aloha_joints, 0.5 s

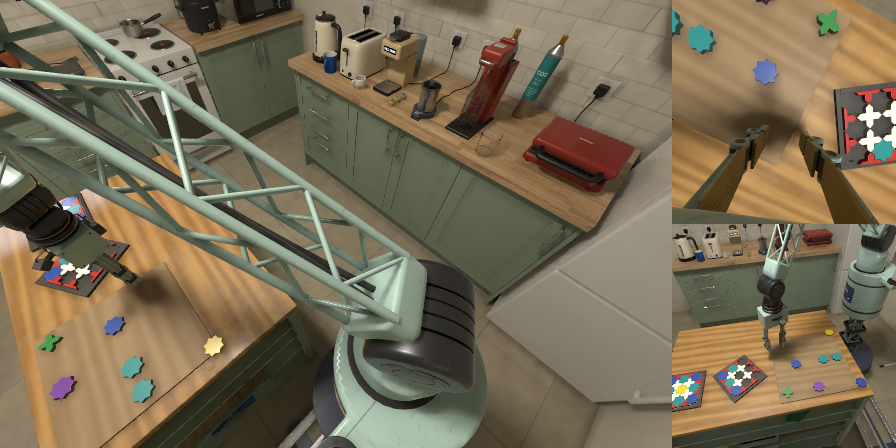R joints -30 50 102 -1 27 -78, 722 394 80, 2 0 -100, 95 32 2, 61. Torso joints 262. Base. Camera 33 160 821, 43 -40 -81, -68 -73 0
[-0.522, 0.876, 1.775, -0.021, 0.469, -1.357, 0.35, 0.262, 0.000, 0.000, 0.000]

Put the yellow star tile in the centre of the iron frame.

[-0.566, 0.792, 2.053, -0.005, 0.298, -1.391, 0.35, 0.262, 0.000, 0.000, 0.000]
